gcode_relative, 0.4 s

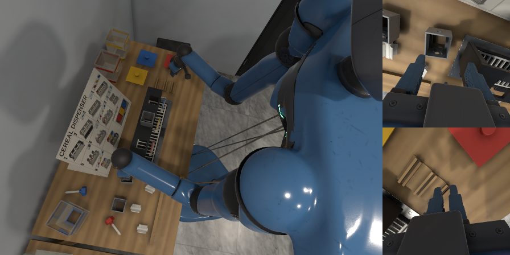R 462 -382 90, 16 -7 -98, -39 -92 0, 14. L 413 204 139, -1 -1 -100, 36 -93 1, 70. Base. Camera 249 336 1179, -1 -39 -92, -90 -40 18

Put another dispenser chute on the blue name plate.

T2 G91 G1 X-2.7 Y17.4 Z-32.6 A0.1 B-0.1 C0.4 S70.0
